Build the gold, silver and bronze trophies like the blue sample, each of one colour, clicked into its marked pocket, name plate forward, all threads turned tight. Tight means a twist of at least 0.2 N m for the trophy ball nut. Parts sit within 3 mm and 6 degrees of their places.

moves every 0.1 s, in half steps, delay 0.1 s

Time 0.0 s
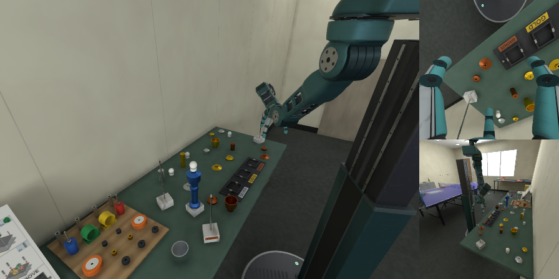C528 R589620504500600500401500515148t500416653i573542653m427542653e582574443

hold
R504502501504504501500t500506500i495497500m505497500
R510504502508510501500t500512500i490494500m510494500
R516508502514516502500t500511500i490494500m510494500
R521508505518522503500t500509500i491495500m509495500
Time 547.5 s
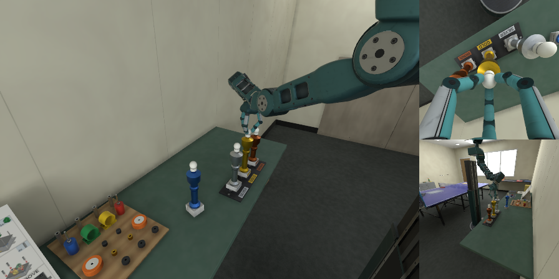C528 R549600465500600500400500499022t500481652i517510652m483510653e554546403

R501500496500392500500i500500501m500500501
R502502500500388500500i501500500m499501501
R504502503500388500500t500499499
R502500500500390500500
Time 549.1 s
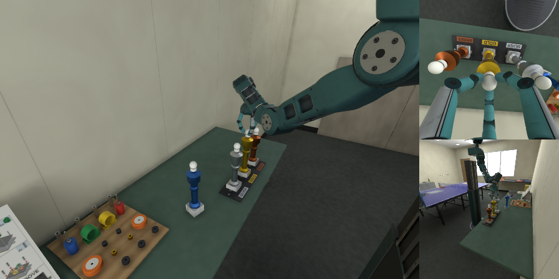C528 R549602465499600500412499452026t500480654i519511653m482511654e556557396

R498482498500568498500
R499470496500522498500t500499499i497498499m501499498
R496470497500462500500i495497498m503498496
R496484497500416500500t500498499i495497497
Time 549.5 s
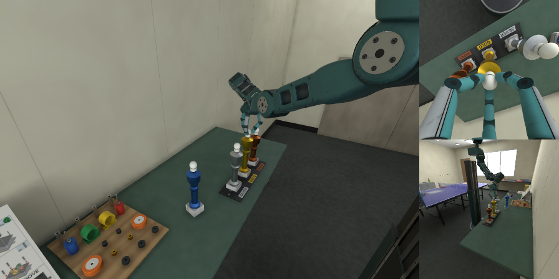C528 R549600465500600500400500499024t500481652i518511653m482510654e554547402

R500498498500394500500t500499500i498499499m500500499
R502502500500388500500i501501500m499501501
R504502501500388498500i502501501m499501502
R502500500500390498500i502501501
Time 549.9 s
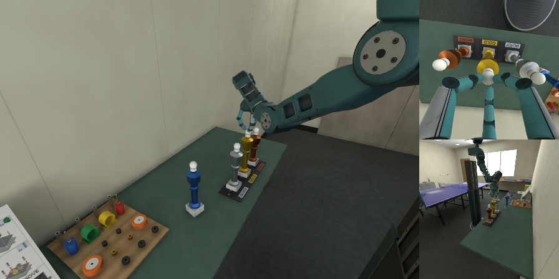C528 R549598465499600500424499435021t500480652i515508651m484509651e557559394

R500500498500390500500
R502500498500396500500
R502500500502434500500
R500500500502474500500
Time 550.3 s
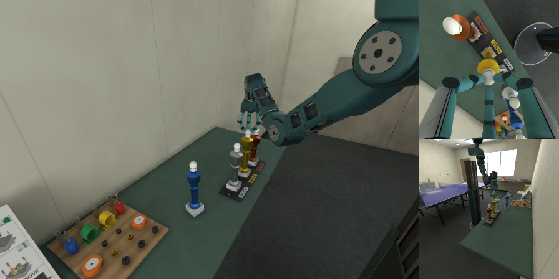C528 R549598465500600500492500400023t500480652i516509652m483510653e563567389

R500500500
hold
Rt500497500i504502500m497502500
Rt500495500i506503500m495503500
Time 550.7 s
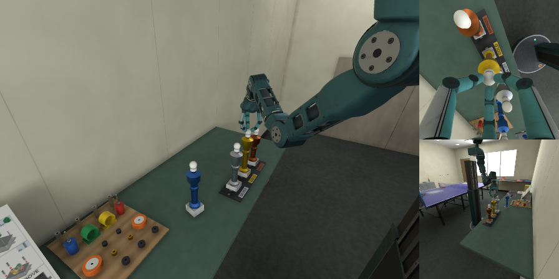C528 R549598465500600501503501400023t500480652i516509652m483510653e564567389

hold
hold
R500502500
R500512500
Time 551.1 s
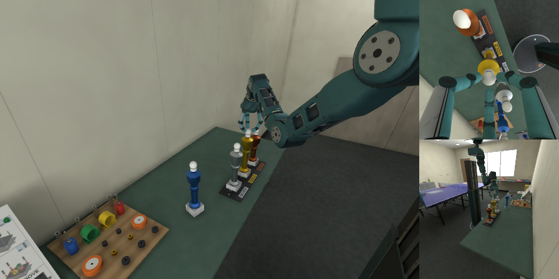C528 R549598465500600501503501400033t500475652i522512652m479512653e564567389

R500520498
R500516498
hold
hold
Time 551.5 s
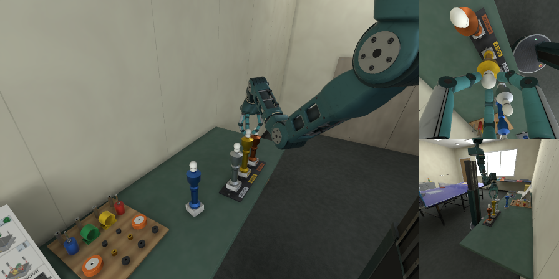C528 R549601465500600500503500400034t500475652i522513652m478513653e565568388

hold
hold
hold
R498500502
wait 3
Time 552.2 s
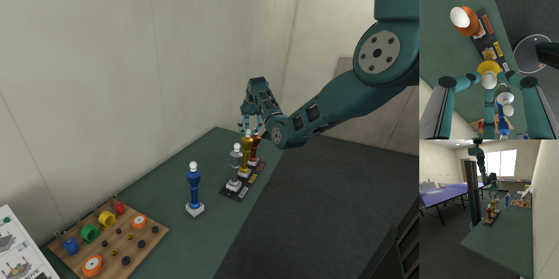C528 R549601465500600500503500400034t500475652i522513652m478513653e564568388

Rt500504500i496498500m505497500
hold
Rt500504500i496498500m505497500
Rt500504500i496498500m505497499
Rt500501500i499499499m502499499
Rt500507497i489494495m511494495
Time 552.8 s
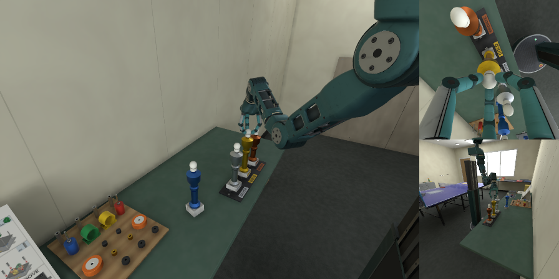C528 R549601465500600500503500400024t500480652i518510652m484509652e564568388

R500500500t500515492i480489488m520489488
Rt500519490i475485484m525485483
Rm524486484
hold
R500498500500524500500
R500498500498566502500
R500500500500598500500i477487486
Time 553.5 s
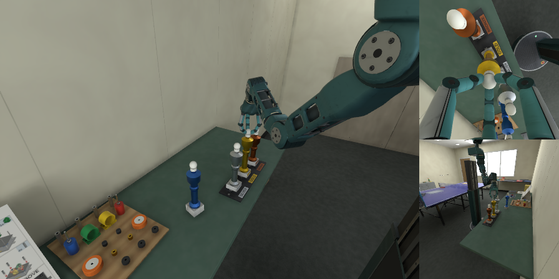C528 R549601465500600500482500402021t500480651i517510651m484509652e563567389

R500500500500610500500
R500498500500612500500
R500498500500614500500
R500500500500614498500
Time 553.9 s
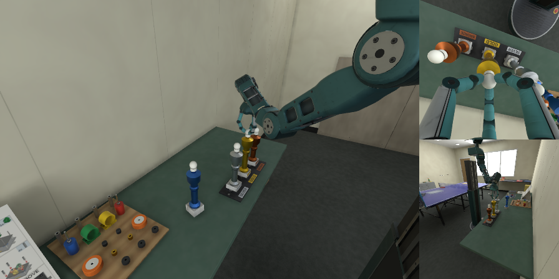C528 R549601465499600500424499435021t500480651i517510651m485509652e558562393

R500500500500612498500
R500498498500588500500
R501500496498546500500m521488487
R501502496498516500500
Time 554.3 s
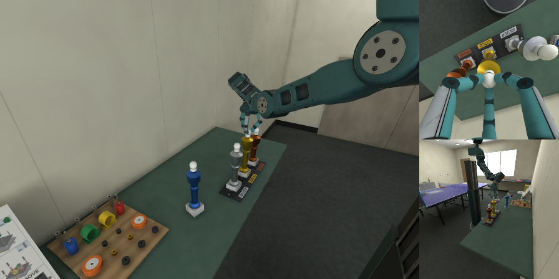C528 R549601465500600500400500498020t500481651i516509651m486508651e554548402

hold
hold
Rt500509496i488493494m511493494
Rt500501500i500500501m501500500
Rt500499500i501500500m499500500
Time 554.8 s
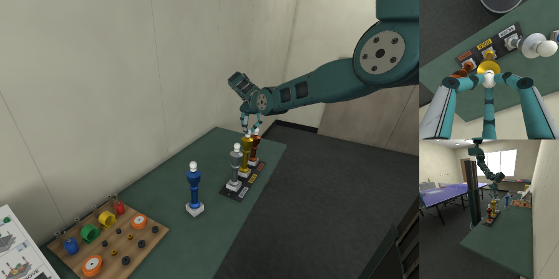C528 R549601465500600500400500500020t500481651i516510651m486508651e553545403

Rt500498500i501501500m499500500
Rt500498499i502501499m499500499
R500504500t500498500i502501500
Rt500498500i502501500
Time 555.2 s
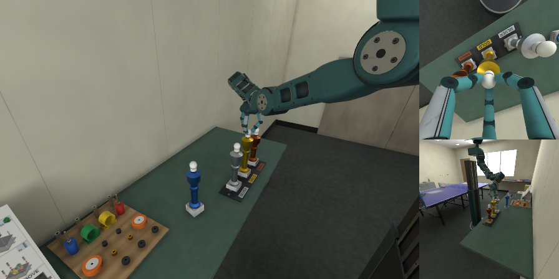C528 R549601465500600500400500501025t500478651i518510652m483510652e553545403

Rt500499500
R500500500500476500500t500501500
R498500500500432502500
R498500500502400502500
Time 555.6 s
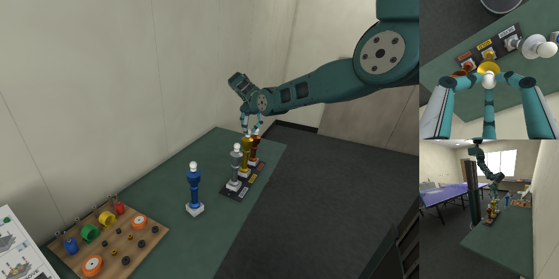C528 R549601465500600499401500489027t500478651i520511652m482510651e554550400

R500500498502390500500
R502500498502390498500
R502500498500388500500
R500500500500388500500
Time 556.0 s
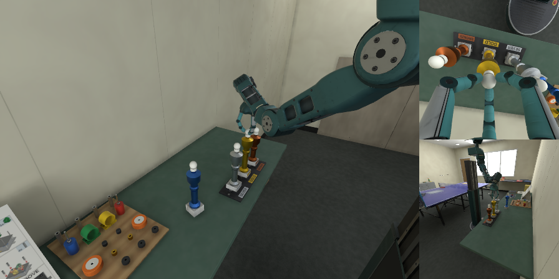C528 R549601465500600500430500428027t500478651i520511652m482510651e558561393

R500500500500390500500
R502500500502414500500
R502500500502456500500
hold
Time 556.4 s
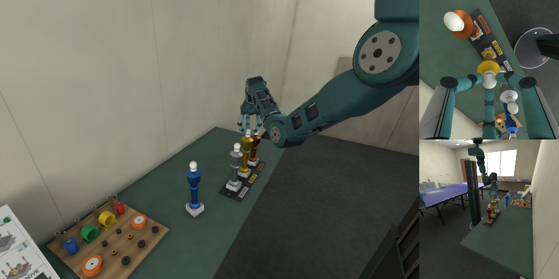C528 R549601465500600500501500400027t500478651i520511652m482510651e564568388

hold
R500500500500500500500
hold
hold
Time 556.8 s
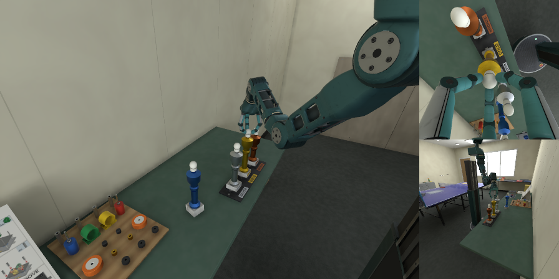C528 R549601465500600501503501400027t500478651i520511652m482510651e565568388

Rt500502501i497498501m502499501
hold
Rt500503501m498501501
Rt500500499i498499499m501500500
R500502500t500507497i489494495m510494495
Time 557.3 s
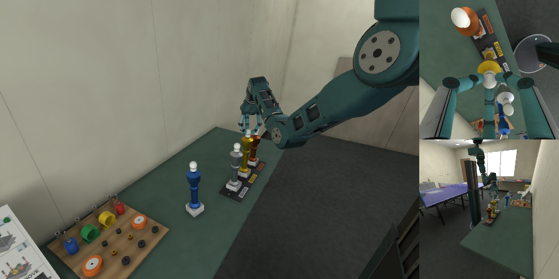C528 R549601465500600501503501400025t500480653i519511653m482510652e565568388

Rt500513493i482490489m518490490
Rt500513494i482490490
hold
R500500500498524500500t500512494i482490490m517490491
R500500500498566500500t500513494
